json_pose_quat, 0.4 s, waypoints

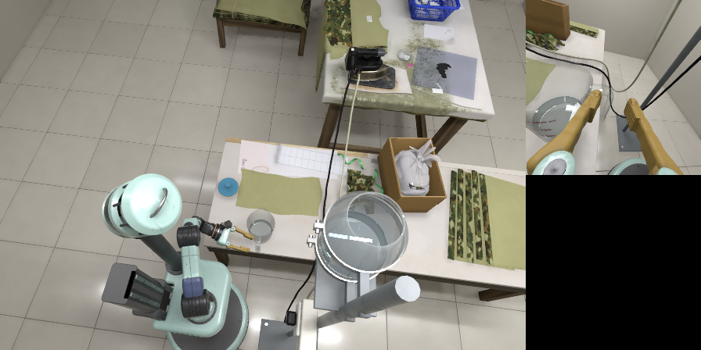R 189 267 142, 94 -14 -32, -14 -99 0, 38. Camera 284 -98 1486, -5 45 -89, 99 13 1
{"arm": {"position": [0.189, 0.267, 0.142], "rotation": [0.041, 0.812, -0.059, 0.580], "gripper": 0.038}}

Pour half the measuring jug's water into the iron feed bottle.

{"arm": {"position": [0.197, 0.269, 0.082], "rotation": [0.046, 0.734, -0.049, 0.676]}}
